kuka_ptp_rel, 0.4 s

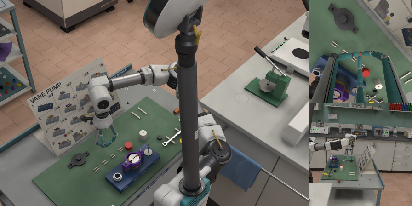R joints 117 30 -96 96 -76 91 -37, 530 -28 62, 0 0 -100, 21 -98 0, 5, tips 0 -8 199, 9 6 200, -7 2 198. Torso joints 210. Camera -281 596 1375, 45 -53 -72, -73 -68 5

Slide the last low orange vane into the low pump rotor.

PTP_REL {A1 3.12, A2 2.27, A3 3.07, A4 7.55, A5 1.90, A6 1.31, A7 1.35}
GRIP(0.0)
